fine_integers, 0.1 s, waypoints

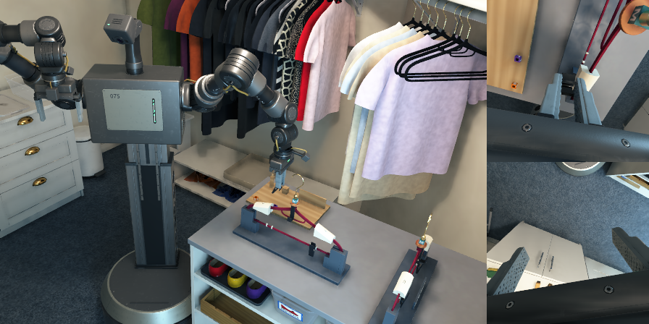R 337 -191 510, 0 0 -100, 0 100 0, 110. L 309 555 250, -2 2 -100, 84 -54 -3, 17. Base. Camera 1628 329 1111, -86 6 -51, 4 100 4
33654,-19080,50994,13,31400,25,11000,30928,55547,24959,-27334,-15003,146,1706,0,0,0

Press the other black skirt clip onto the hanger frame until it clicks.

33593,-19108,51007,10,31398,40,11000,34338,52402,24910,-24484,-18047,513,5,22,0,-1
